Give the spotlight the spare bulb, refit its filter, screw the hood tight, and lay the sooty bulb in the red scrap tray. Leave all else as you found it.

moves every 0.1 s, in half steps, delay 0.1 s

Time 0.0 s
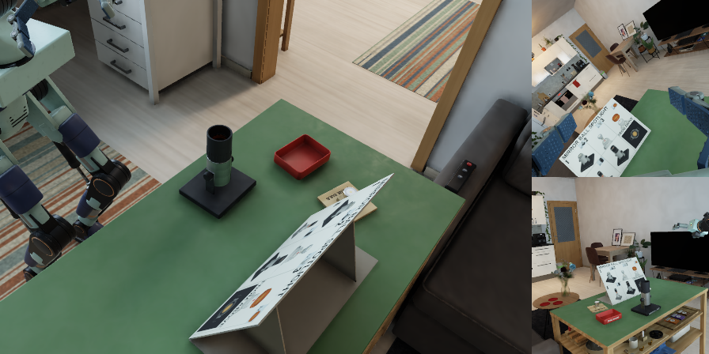C546 R430603427539520410413539470138e329547514

hold
B505501495
B516505481
B531509463
B544512450
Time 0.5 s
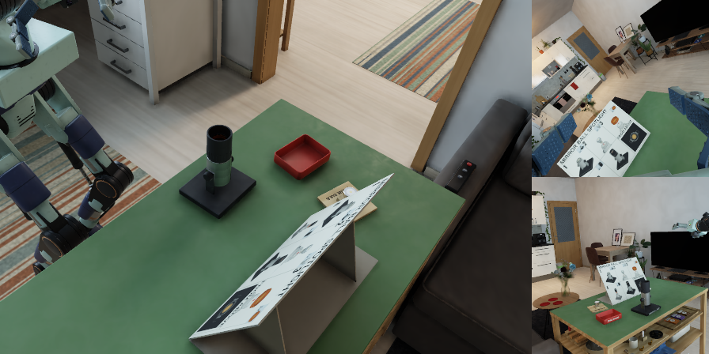C546 R431603423536520409412539474138e332547514

B551514443
B550514443
B544512449
B532509463
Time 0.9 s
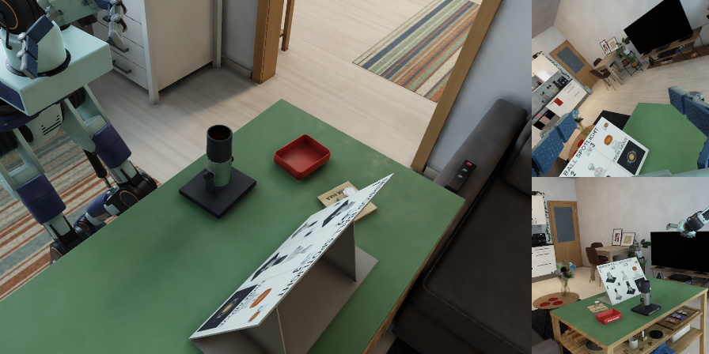C546 R437603407520520404409539489138e353547513

B516505481
hold
hold
hold
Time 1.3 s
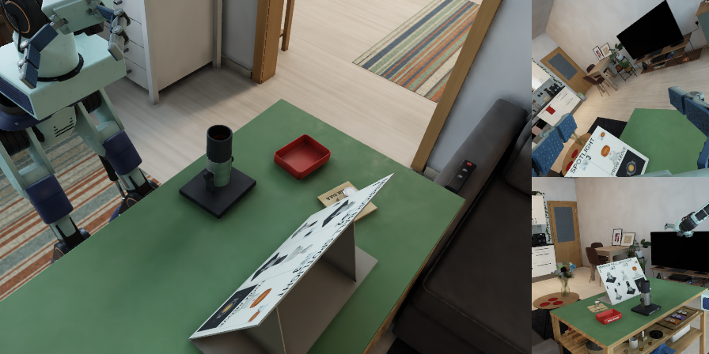C546 R438603402515520403408539494138e362547511

hold
hold
R500502502501500498500
R506508507508504484500
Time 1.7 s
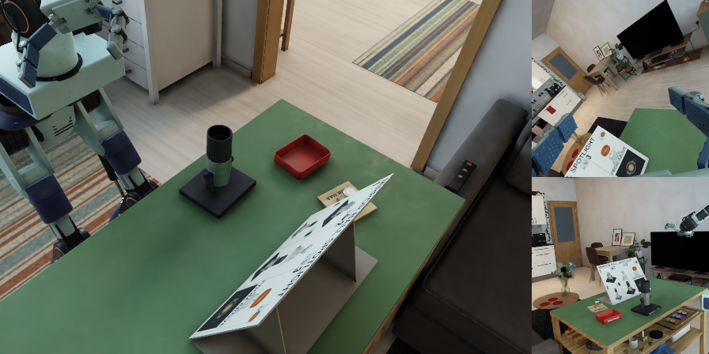C546 R438603402515520403408539494138e362547511

R513514513515508468496
R522524522525516447500
R527532527533522433494
R530536532536528426500
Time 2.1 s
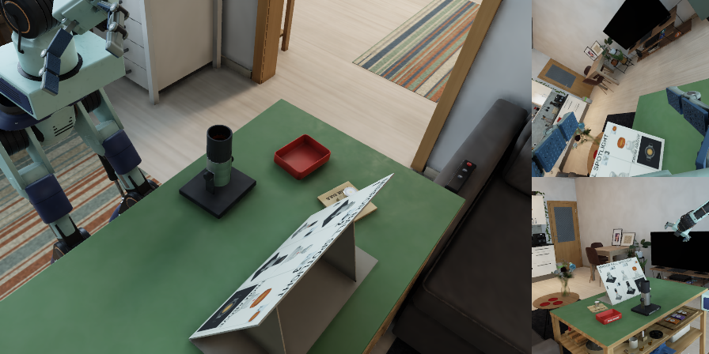C546 R442608406514532406430570513131e363547510

R531538534538534423497
R532538533538538423500
R532538532538540425497
R530538532537542430500
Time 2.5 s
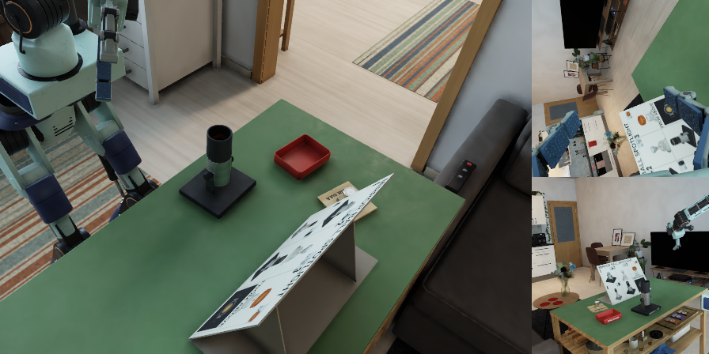C546 R448615413513548413479587545126e366546508

R530538532535546432497e520494481
R532538533535552432500e525494476
R531538534536556436497e528496481
R531538534537560438500e531496483
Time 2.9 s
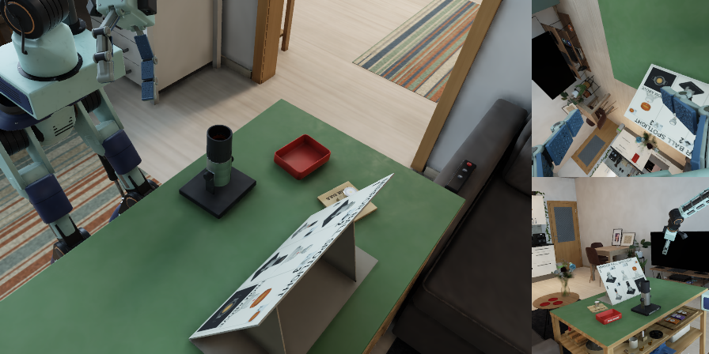C546 R455624420511564424542566562120e371545504

R530538532534562443497
R530538532534564445500
R531538534533566447500
R531538534534572451497
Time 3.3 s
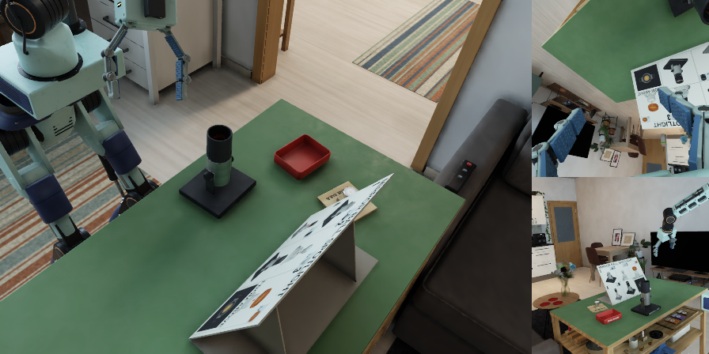C546 R463633428509579440592517536115e381544500

R528538532533572455494
R531538534533576457500
R531536534532576462497
R532538533531580466500
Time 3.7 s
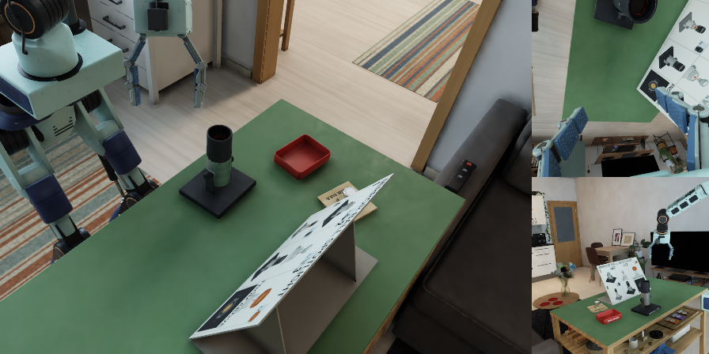C546 R469641436506590457596483479106e390544497

R530538532530580470497
R528538532529582475500
R528538532528584479500
R528538532527586483497
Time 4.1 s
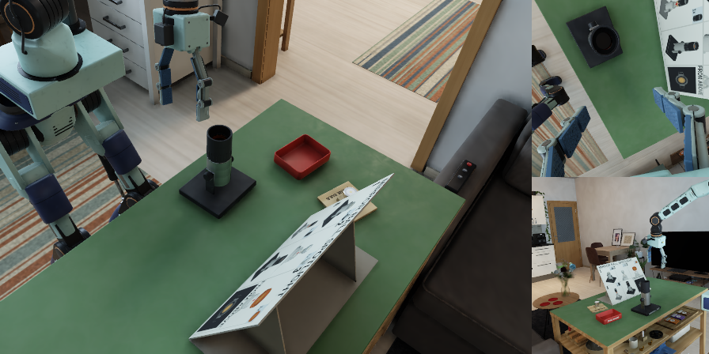C546 R475649442503596473566478429103e398545494

R528538530527586485494
R528540530526584490500e551514488
R525538527523578495500
R520530522518562498500
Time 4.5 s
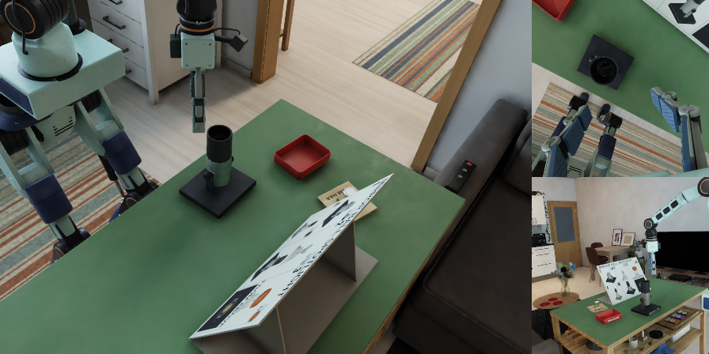C546 R481657449501600492508492401097e409548491

R509520512512540499500
R503510505506520499500
hold
R500500500500500500500
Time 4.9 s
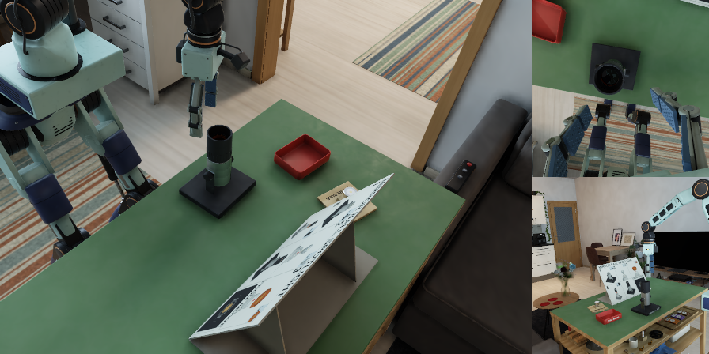C546 R483661451500600500481500402097e415550489

hold
R502500501500500500496
R515496503
R528496504500498500491
R534518504
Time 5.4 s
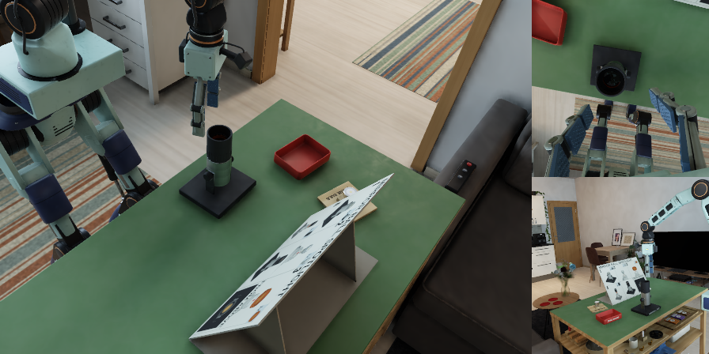C546 R485660451500600500481500402091e416550489

R534546506500498500495
R526562504
R515562501
R504548499500498498500
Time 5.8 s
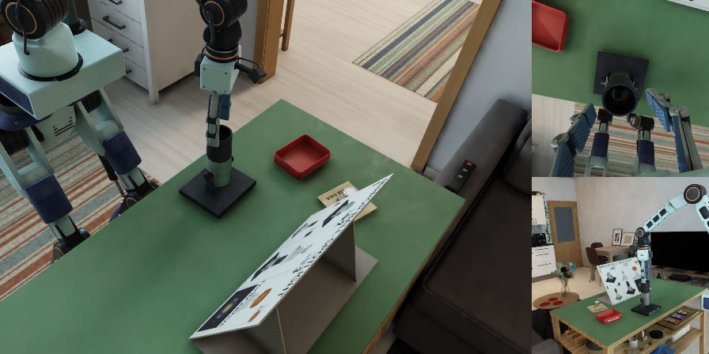C546 R492671453499600500482500402083e425554487

R500534500
R500518500
R500504500500500500497
hold
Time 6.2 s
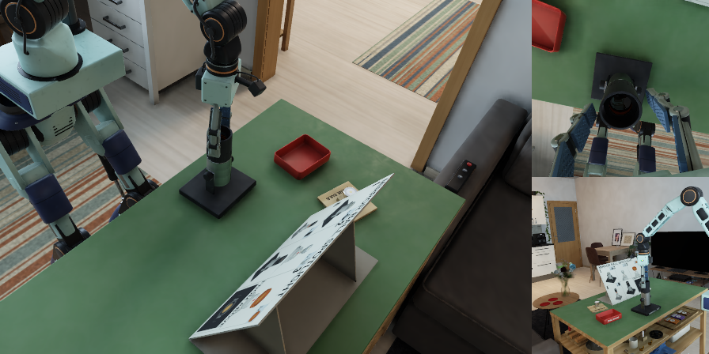C546 R492677453500600500483500401083e428557486

hold
hold
hold
R500500500500500500460
R500500500500500500460
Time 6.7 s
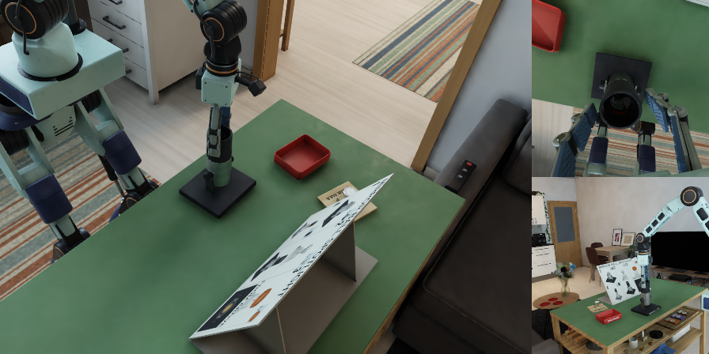C546 R492677453500600500483500401074e428557486

R500500500500500500460
R500500500500500500460
R500500500500500500490
R500500500500500500490
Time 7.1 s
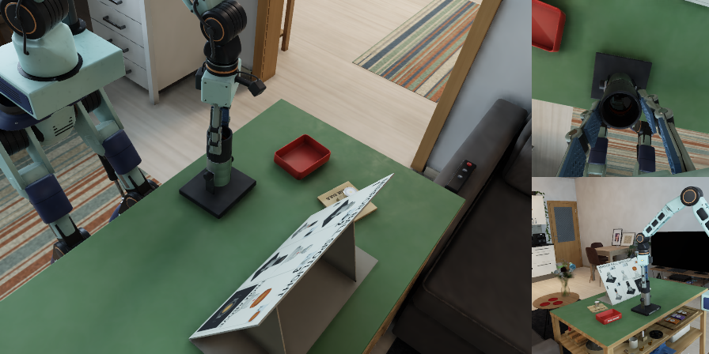C546 R492677452500600500483500401057e428557486

R500500500500476500490
R500500500500432500500
R500500500500402500500
R500500500502392500500
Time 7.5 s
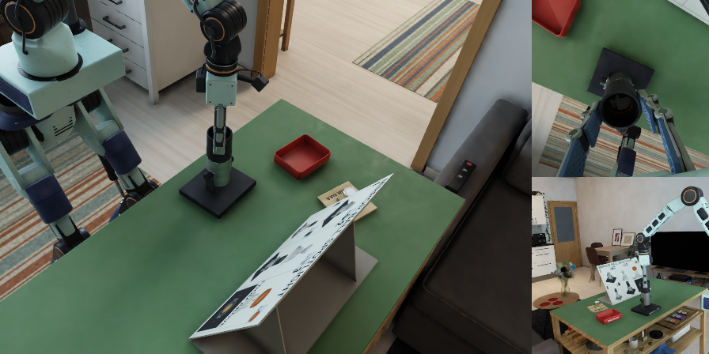C546 R492677452500600500515500401057e428556485

R500500500502390500500
R500500500502390500500
R500500502502392501500
R500500502502394501500
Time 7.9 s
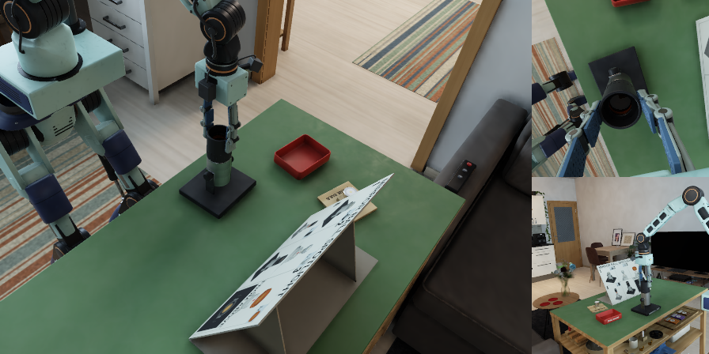C546 R492677452500600499583499444057e426556481

R500500502502394501500
R500500500502394501500
R500500500502394501500
R500500502502392501500e491506471
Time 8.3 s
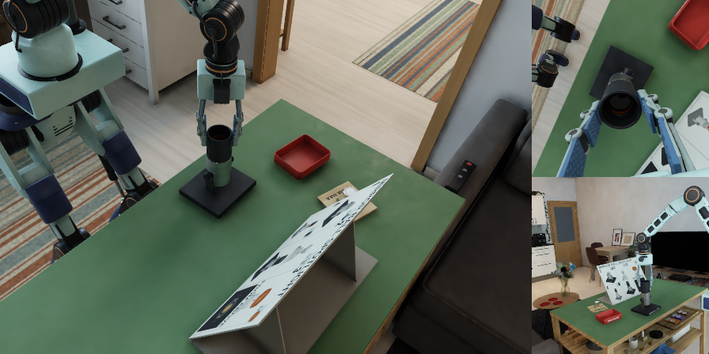C546 R492677452501600500595499531057e423556476

R500500502500392502500
R500500502500394502500
R500500500500392502500
R500498500500392502500
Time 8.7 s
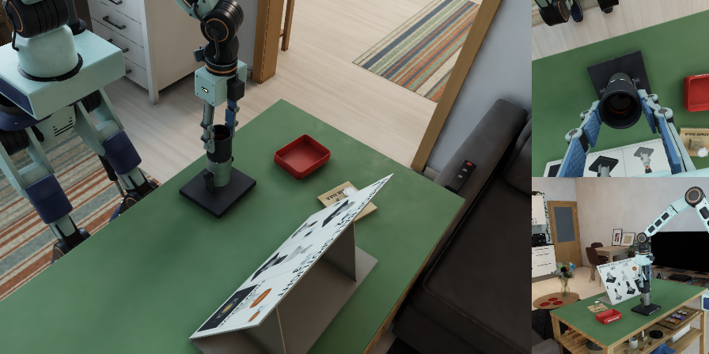C546 R492677452501600500553499585057e421557472

R500498500500392502500
R500498500500394502500
R500498500500394500500e489508470
R500498500500392500500
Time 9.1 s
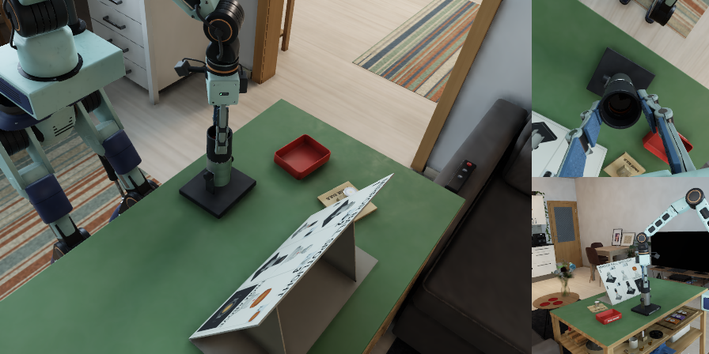C546 R492676452500600500474500597057e420558467

R500498500502392500500
R500498500502392500500
R500498500502392500500
R500498500502394501500
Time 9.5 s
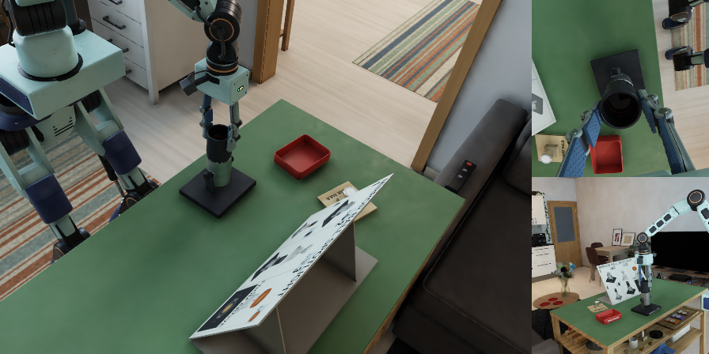C546 R492676453500600500412500548057e417560460

R500498500502392501500e488518460
R500498500502394501500
R500498500500394502500
R502498500500394502500
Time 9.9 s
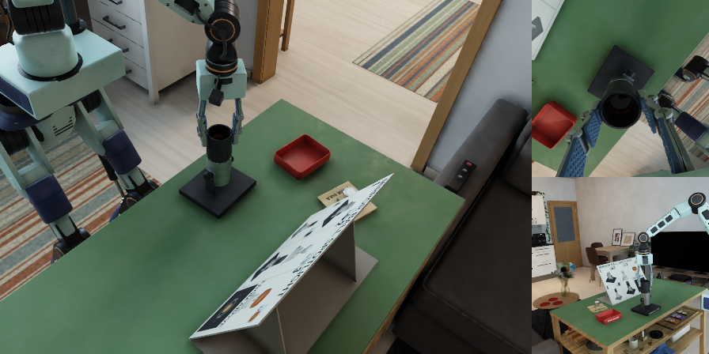C546 R492676453501600500409501459057e414564451

R502498500500394502500
R502498500500394502500
R502498500500390502500e492534459
R502498500500392500500
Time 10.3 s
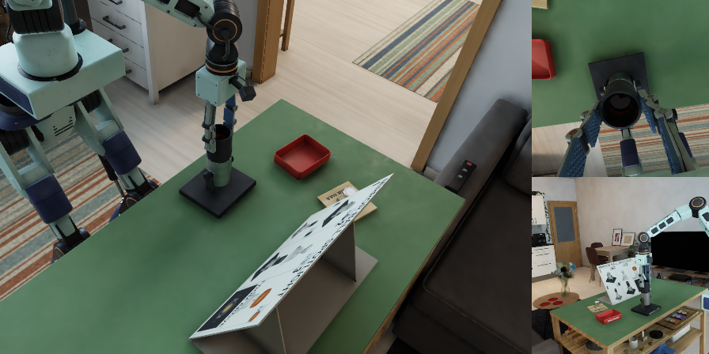C546 R492676452500600500466500406057e412570442

R502498500500416500500
R502498501500462500500
hold
hold
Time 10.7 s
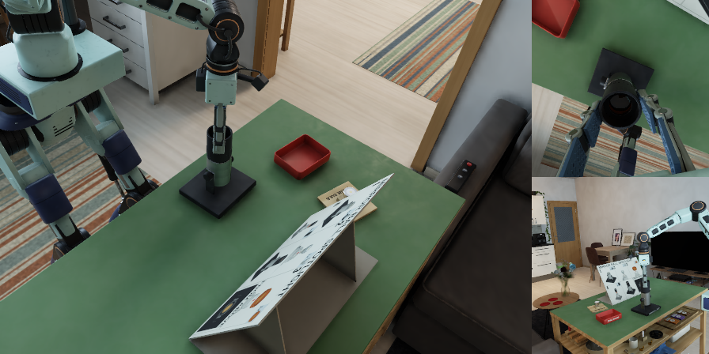C546 R492676452500600500504500400057e411574439

R502498501500500500516
hold
hold
hold
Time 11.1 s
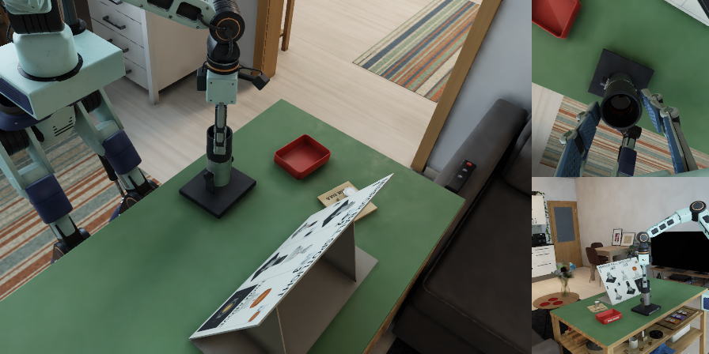C546 R492676453500600500504500400073e411574439

R500500500500508500500
R500500500500546500500
R498500500500586500500
R498500500498604500500
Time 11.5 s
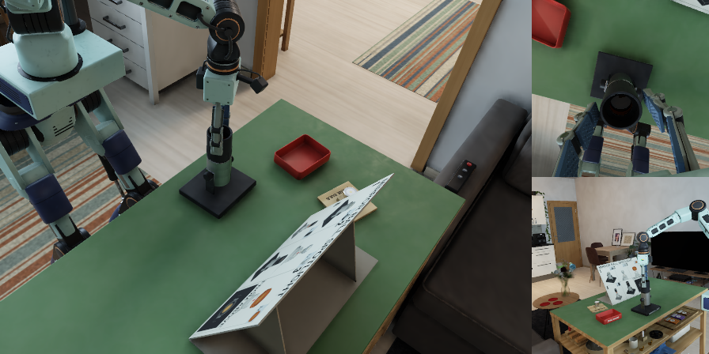C546 R492676452500600500481500402073e412572440

R500500500498608500500
R500500500500606498500
R500500498500608498500e507478531
R498500500498606500500
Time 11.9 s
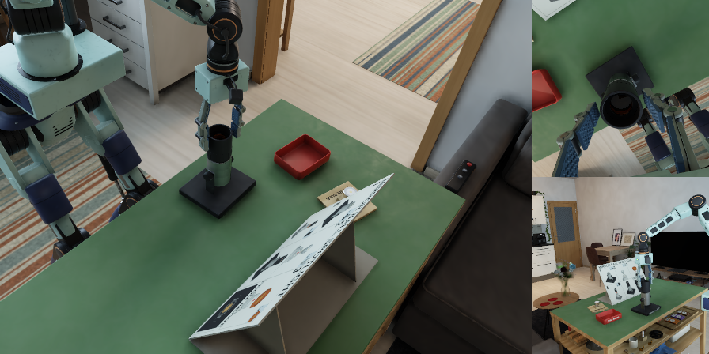C546 R492676453500600500416500446073e413566449

R500500500500606500500
R500500500500608500500
R500500500498608500500
R500500500498608500500
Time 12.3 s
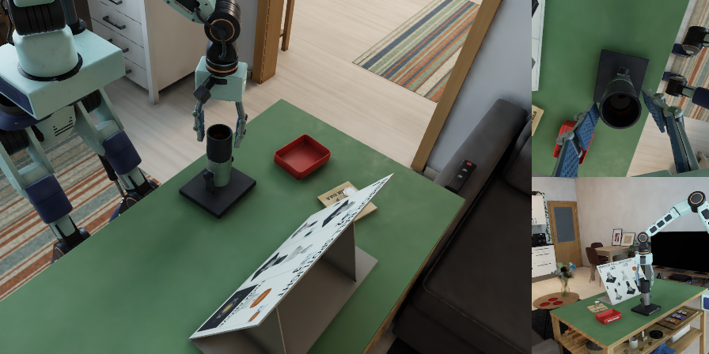C546 R492676452500600500406500534073e417561458

R500498500500606500500
R500500500500608500500
R500500500498606500500
R500500500498606500500
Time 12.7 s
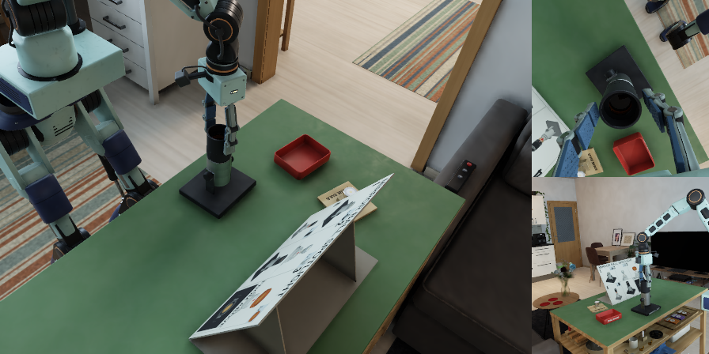C546 R492676452500600500460500592073e419559465

R500500500500606500500e507494521
R500500500500606500500
R500500500498606500500
R500500500498606500500
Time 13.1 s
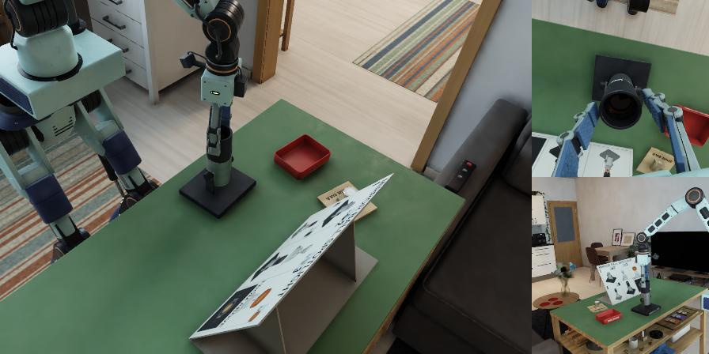C546 R492676452500600500539500592073e421557470

R500500500498606500500
R500500500500608500500
R500500500500608498500
R500500500498608499500
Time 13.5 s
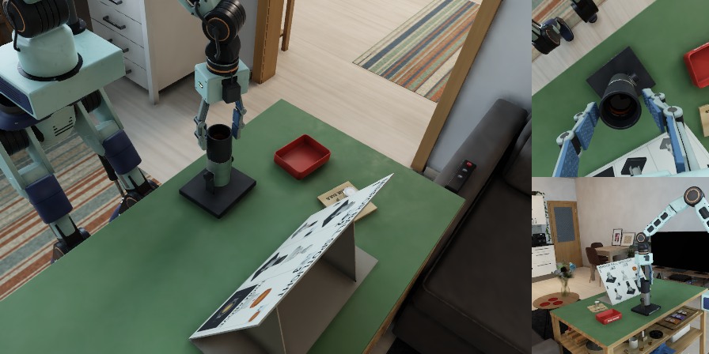C546 R492676452500600500590500544073e423557474

R500500500498606500500
R500500500500606500500e508500515
R500500500500606500500
R498500500498606500500
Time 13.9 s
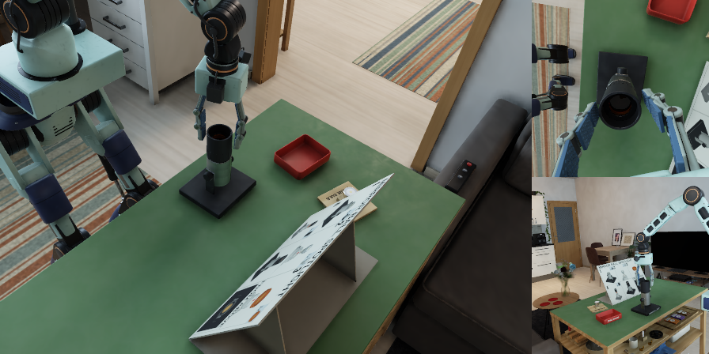C546 R492676452500600500590500456073e425556479

R500500502498606500500
R500500500500606500500
R500500498500606500500
R500500500498608500500
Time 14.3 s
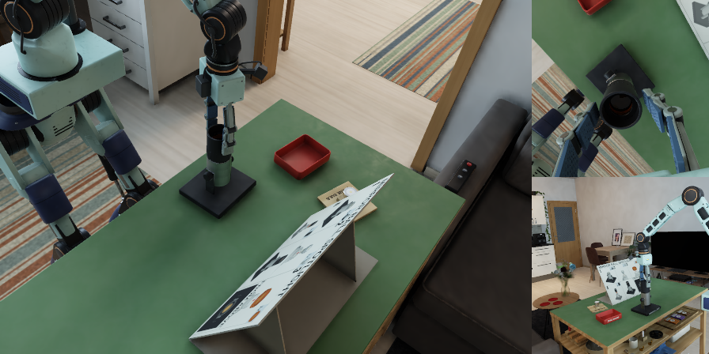C546 R492676452500600500530500404073e427556484

R500500500498598500500
R500500500500562500500
R500500500500520500500
hold
